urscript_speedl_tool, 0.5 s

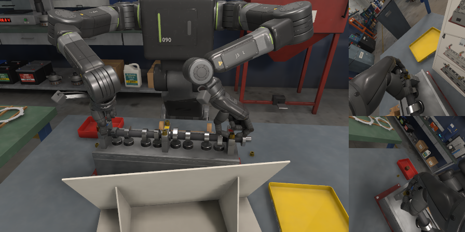R -232 422 644, 0 100 0, -39 0 92, 8, tips 18 30 107, 18 64 108, 6 43 74, -10 40 66, -21 39 60. L 156 423 597, 0 100 0, -99 0 12, 9, tips 18 -30 106, 18 -64 107, 7 -43 74, -10 -40 66, -21 -39 60. Base. Camera 582, -1 50 86, 100 2 0

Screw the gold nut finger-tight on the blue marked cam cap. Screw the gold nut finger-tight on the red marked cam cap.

speedl(in_tool([0.000, -0.001, 0.000, 0.00, 0.00, 0.00]), a=5) # right
rq_move(244) # right
set_thumb([0.000, -0.006, 0.001]) # right
set_index([0.002, -0.014, 0.000]) # right
set_middle([0.000, 0.000, 0.000]) # right
set_ring([0.000, 0.000, 0.000]) # right
set_little([0.000, 0.000, 0.000]) # right
speedl(in_tool([0.000, 0.000, 0.000, 0.00, 0.00, 0.00]), a=5) # left
rq_move(242) # left
set_thumb([0.000, 0.005, 0.000]) # left
set_index([0.001, 0.007, 0.000]) # left
set_middle([0.000, 0.000, 0.000]) # left
set_ring([0.000, 0.000, 0.000]) # left
set_little([0.000, 0.000, 0.000]) # left
set_base([0.000, 0.000, 0.000])
